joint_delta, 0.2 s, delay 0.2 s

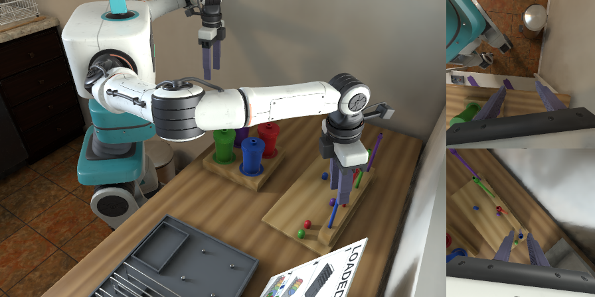R joints 121 60 -124 72 -76 79 11, 544 -488 1027, 17 -1 -98, -7 -100 0, 36. L joints 94 42 -75 124 -77 103 -124, 340 145 1043, 0 0 -100, 48 88 0, 82. Torso joints 383. Base. Camera 190 -978 1578, 13 77 -62, 99 -16 1

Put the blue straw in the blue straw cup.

R501499500501498500502464 B500500500
